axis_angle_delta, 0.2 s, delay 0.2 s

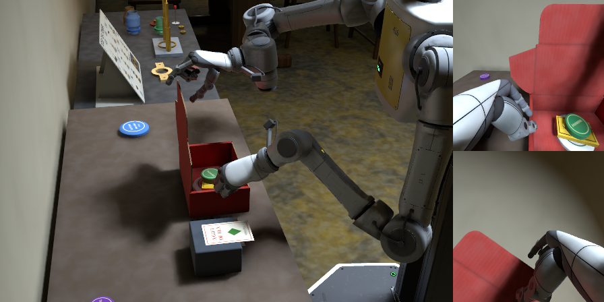R 657 -23 301, 66 10 -74, 73 11 67, 44, tips 12 9 134, 16 91 136, 7 47 80, -11 44 71. L 548 126 96, 27 -50 -82, -89 -45 -2, 3, tips 16 -37 134, 17 -65 136, 7 -47 80, -11 -43 71. Base. Camera 586 1376 948, -3 -86 -51, -100 3 1

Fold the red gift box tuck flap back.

right position: 0.0 0.0 -0.7; gripper: 3.6; thumb: 0.1 0.4 0.0; index: 0.0 -0.8 0.0; middle: 0.0 0.0 0.0; ring: 0.0 0.0 0.0
left position: 0.0 0.0 -0.5; rotation: 0.19 -0.26 0.95 0.1; gripper: 0.3; thumb: 0.0 0.0 0.0; index: 0.0 0.0 0.0; middle: 0.0 0.0 0.0; ring: 0.0 0.0 0.0
base: 0.0 0.0 0.0
